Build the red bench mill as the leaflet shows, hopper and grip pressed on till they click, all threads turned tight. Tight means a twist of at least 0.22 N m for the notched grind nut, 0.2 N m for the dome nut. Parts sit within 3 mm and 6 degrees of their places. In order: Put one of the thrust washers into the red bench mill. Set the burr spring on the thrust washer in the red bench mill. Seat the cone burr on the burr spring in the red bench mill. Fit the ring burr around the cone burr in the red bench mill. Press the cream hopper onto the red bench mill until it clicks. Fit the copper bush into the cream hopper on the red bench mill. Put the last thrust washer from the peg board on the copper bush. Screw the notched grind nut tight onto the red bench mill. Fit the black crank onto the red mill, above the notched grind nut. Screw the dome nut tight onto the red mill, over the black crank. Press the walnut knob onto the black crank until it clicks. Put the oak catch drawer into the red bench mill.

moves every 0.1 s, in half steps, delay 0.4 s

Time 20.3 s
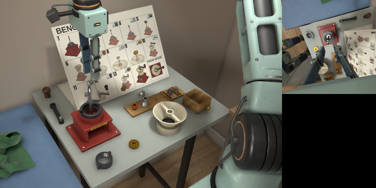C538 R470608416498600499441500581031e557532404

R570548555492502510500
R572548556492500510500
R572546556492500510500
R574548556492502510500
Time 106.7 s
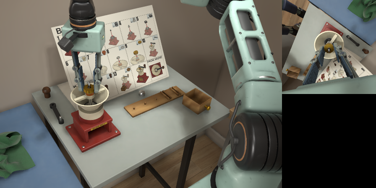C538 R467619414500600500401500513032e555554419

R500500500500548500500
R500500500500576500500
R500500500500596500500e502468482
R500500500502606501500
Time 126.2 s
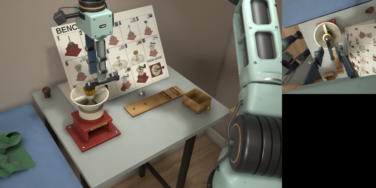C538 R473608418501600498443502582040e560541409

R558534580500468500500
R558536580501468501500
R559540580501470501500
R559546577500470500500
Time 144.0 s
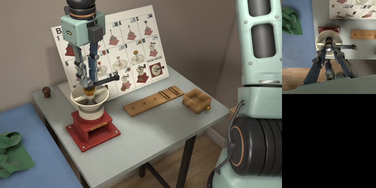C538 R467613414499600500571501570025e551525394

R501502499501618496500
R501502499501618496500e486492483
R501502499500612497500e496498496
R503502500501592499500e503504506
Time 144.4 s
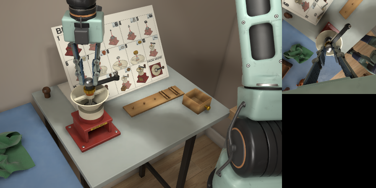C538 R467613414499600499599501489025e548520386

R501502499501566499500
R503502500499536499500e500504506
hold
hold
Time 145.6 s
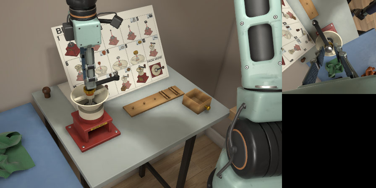C538 R467613414500600500537500407034e546518382

R497500500499394501500
R500500500499384501500
R500500503500382500500
R500500500500384500500
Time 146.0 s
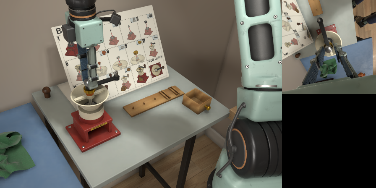C538 R468613414500600500561500421034e546519384

R499500499497384500500
R500500500499382499500
R499500501500384500500
R499500499500384500500
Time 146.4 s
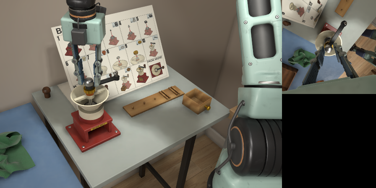C538 R467613414500600500600500496034e550524392

R500500500500382500500
R500502500499382499500
R500502500499384499500
R499500501500384500500
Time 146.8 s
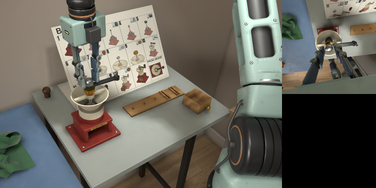C538 R467613414500600500566500575034e554532401

R500500500500384500500
R500500500500382500500e498546530
R500500500500384500500
R500500500499384499500
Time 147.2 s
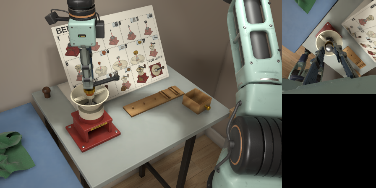C538 R467613414500600500482500598034e555540408

R499500499500382500500
R497500500500382500500e496518510
R500500500500386500500e496510504
R500500500500408500500e500494497
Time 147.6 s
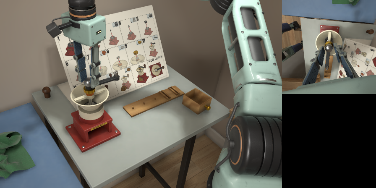C538 R468613414500600500412500548034e555550414

R501502501500434500500
R501500501500464500500
R500500500
hold
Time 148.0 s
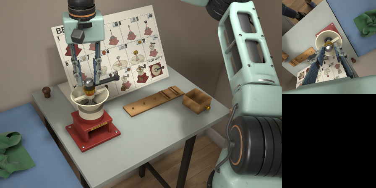C538 R467613413500600500406500465034e554554417

hold
R500500500500500500482
hold
hold
hold
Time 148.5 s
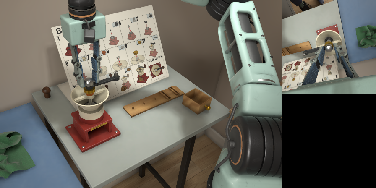C538 R467613414500600500417500445034e555554417

hold
hold
R500500500500514500500
R500500500500538500500
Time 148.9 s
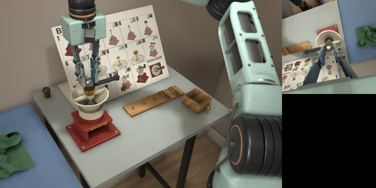C538 R467613414500600500417500445025e555554417

R500500500500566500500
R500500500501594499500
R500502500501612499500
R500502500500618500500
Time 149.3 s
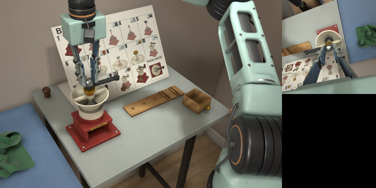C538 R467613414500600500415500448024e555554417

R500502500501616499500
R500502500501616499500e496460470
R500502500501616499500
R501502499501616499500
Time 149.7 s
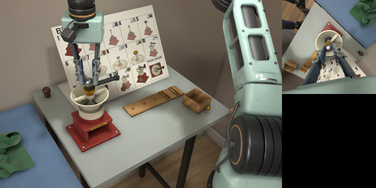C538 R467613414500600500401500512024e555546413

R501502499501618499500
R501502499501618499500
R501502499501618499500
R501502499501616499500
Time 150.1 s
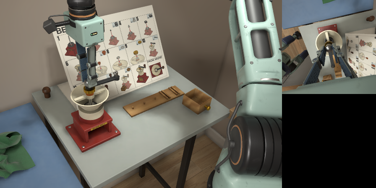C538 R467613414500600500447500585024e555537406

R501502499501616499500
R501504499501616499500
R501504499501618499500
R501504499500618497500
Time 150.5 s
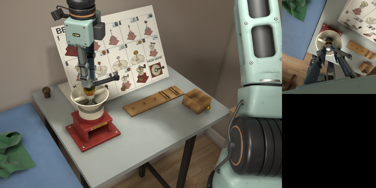C538 R467613414500600500533501594024e552528397

R501504499500618497500
R501504499501618496500
R503504500501616496500
R503504500500616497500e492494489
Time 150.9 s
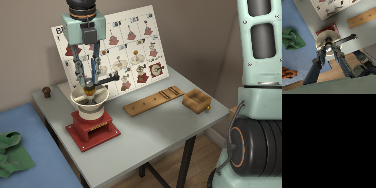C538 R467613414499600500594501533024e549522389

R503504500500604497500e500502503
R503504500500580497500
R503504500500552497500
R503504500500522497500
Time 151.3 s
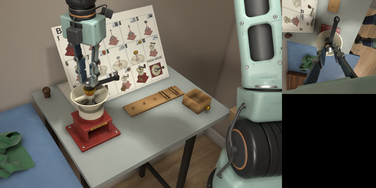C538 R467613414499600500585501447024e545518382

hold
hold
R503504500500498500510
R503504500500498500509
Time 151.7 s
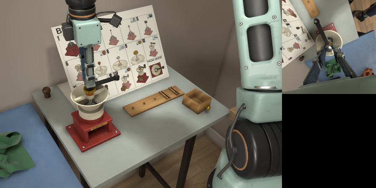C538 R467613414499600500539500408024e545517381

hold
hold
R499500499500496500500
R500500500500476500500
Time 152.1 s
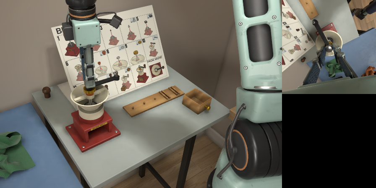C538 R467613414499600500536500407029e545517381

R500500500499448499500
R500500500499418499500
R500500500500396500500
R500500500499384501500
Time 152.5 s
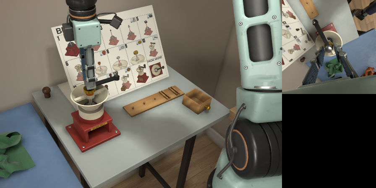C538 R467613414499600500540500408034e545517381

R500500500499382501500e517522534
R500500500500382500500
R500500500500382500500
R500500500499384499500
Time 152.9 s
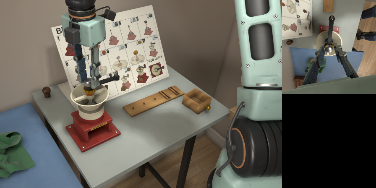C538 R467613414500600500588500453034e547520386

R500500500499384499500
R499500499499382501500
R500500500499384501500
R499500501499384499500
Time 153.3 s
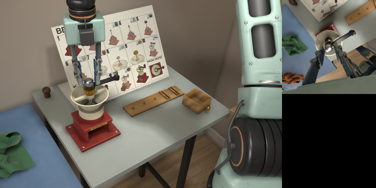C538 R467613414500600500592500540034e551525394

R499500501499384499500
R499502499500382500500
R500500500500384500500
R500500500500384500500e500546531
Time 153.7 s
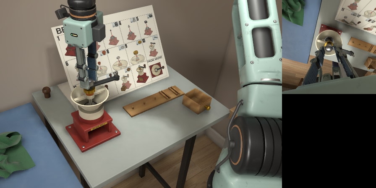C538 R468613414500600500527500596034e555534403

R500502500500384500500
R500502500500382500500
R500500500500382500500e494542523
R497500500500382500500
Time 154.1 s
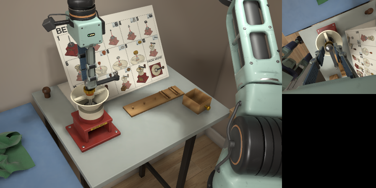C538 R467613414500600500441500581034e555542410

R500500500500388500500e497512506
R500500500500408500500
R500500500500434500500
R500500500500464500500
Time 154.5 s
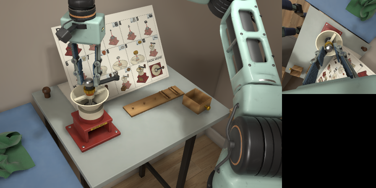C538 R467613414500600500400500505034e555552416

hold
hold
hold
R499500501500500500482
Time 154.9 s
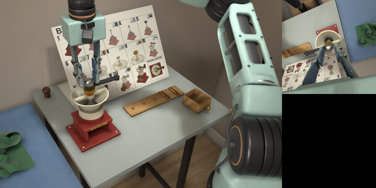C538 R467613414500600500416500446034e554556417

hold
R500500500
hold
hold
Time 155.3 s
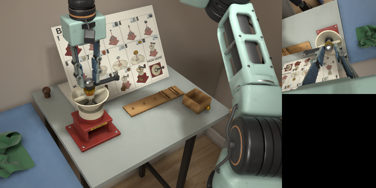C538 R467613414500600500417500445034e554556417

hold
R499500499500504500500
R499500499500524500500
R500500500500552500500
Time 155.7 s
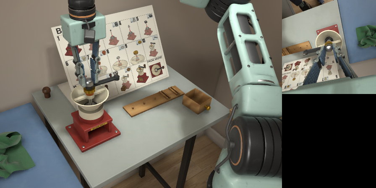C538 R467613414500600500417500445025e554556417

R500500500500582500500
R499500499500604500500
R500502497500616500500e502462479
R500502497500616500500
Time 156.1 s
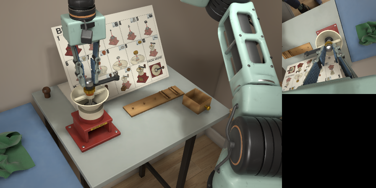C538 R467613414500600500410500456024e554555417

R500502497500618500500
R499502499501618499500e497460472
R499502499501616499500
R499502499500616500500
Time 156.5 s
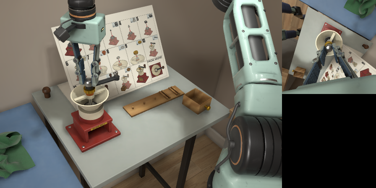C538 R467613414500600500406500534024e555547413

R499502499500618500500
R500502500500618500500
R500502500501616499500
R501502499501616499500
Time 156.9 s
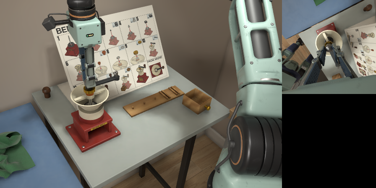C538 R467613414500600500467500594024e555538407

R501502499501616499500
R501504499501616499500
R501504499501616499500
R501504499501618499500
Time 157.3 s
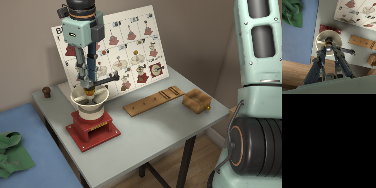C538 R467613414500600500553500585024e553529398

R503504500501618499500
R503504500500618497500
R503504500500616497500
R503504500501612496500e486492483
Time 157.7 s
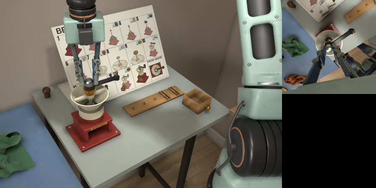C538 R467613414499600500599501511024e549522390

R503504500501592496500e496500499
R503504500500566497500e501504507
R503504500499534499500
R504504499499512499500
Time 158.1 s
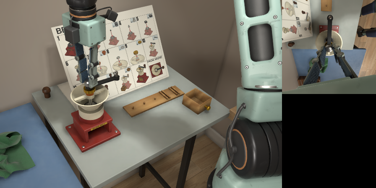C538 R467613414499600500572501430024e546518383

hold
hold
R504504499499498499510
hold
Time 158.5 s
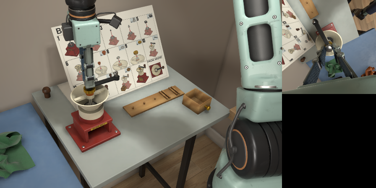C538 R467613414499600500537500407024e545518382

hold
hold
R499500501500486500500
R499500501500464500500
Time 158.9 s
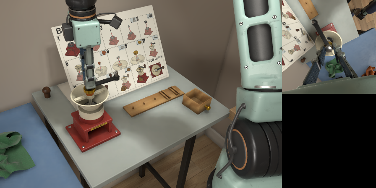C538 R467613414500600500536500407032e545518382

R500500500500436500500
R500500500500406500500
R500500500500390500500
R500500500499386501500
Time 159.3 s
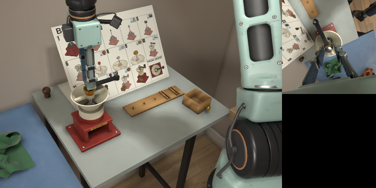C538 R467614414500600500544500410034e546518383

R500500500499386501500
R500500500499388499500
R500500500499386499500
R497500500500386500500
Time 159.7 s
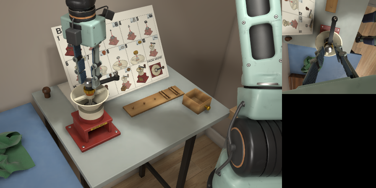C538 R467613414500600500592500462034e549522389

R500500500499384501500
R500500500500386500500
R499500501500386500500
R499500499499386499500
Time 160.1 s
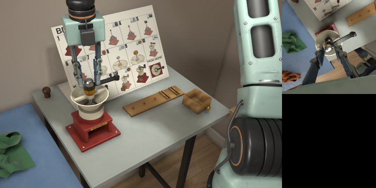C538 R467613414500600500589500546034e552528397

R500502500499386499500
R500502500500386500500
R500500500500386500500e501542530
R500500500500386500500
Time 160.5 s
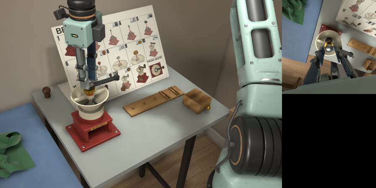C538 R467613414500600500522500598034e555536405

R499500501500386500500
R500500500500386500500e494542523
R499500499500386500500
R500502500500384500500e496516507
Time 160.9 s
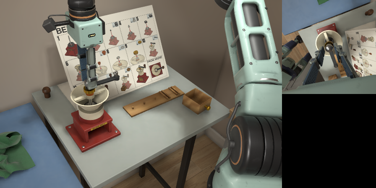C538 R467613414500600500440500580034e555545412

R500500500501386499500e497502500
R500500500501386499500e499496499
R500500500499398499500
R500500500499422499500e500500500
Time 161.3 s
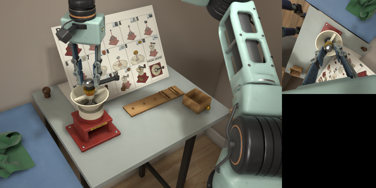C538 R467614414499600500400499505034e555554417

R500500500500450500500e503484492
R500500500500480500500
hold
hold
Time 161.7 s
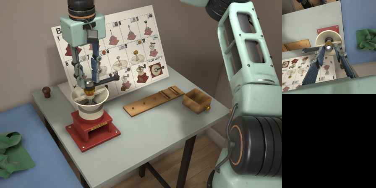C538 R467614414500600500427500432034e554555417

hold
R501498499500500500481
hold
R500500500
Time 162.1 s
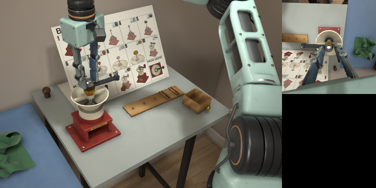C538 R467614414500600500438500422034e554553416

hold
hold
hold
R500500500500512500500
R500500500500534500500
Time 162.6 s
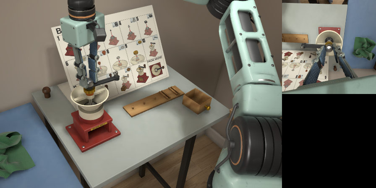C538 R467613414500600500438500422025e555553416

R500500500500564500500
R500502500501590501500
R500502500501606501500
R500502500500610500500
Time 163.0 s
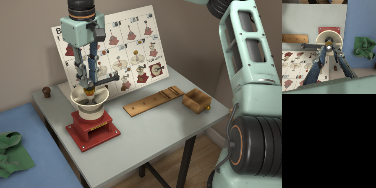C538 R467613414500600500435500424024e555553416

R500502500500610500500
R500502500501610499500e496466476
R500502500501610499500
R500502500500610500500
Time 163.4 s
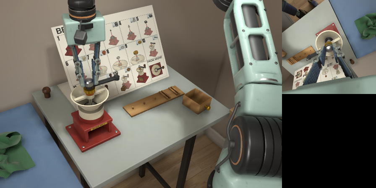C538 R467613414500600500403500477024e555545412

R501502499500610500500
R501502499501610499500
R501502499501610499500
R501502499501610499500
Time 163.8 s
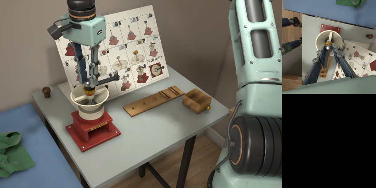C538 R467613414500600500418500557024e555537406

R501504499501610499500
R501504499501610499500
R501504499501612499500
R501504499501610499500
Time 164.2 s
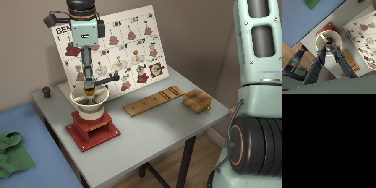C538 R467613414500600500488500599024e553529398

R503504497501612499500e479476462
R503504497501612499500
R503504497500610497500
R503504497500608497500e487492484
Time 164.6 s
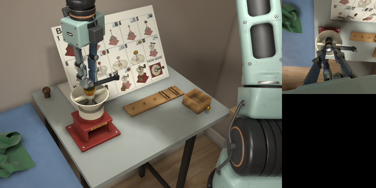C538 R467613414499600500566500575024e549523391

R503504497500610497500e496498496
R501504499500610497500e497502500
R501504499500598497500e497502503
R501504499500576497500
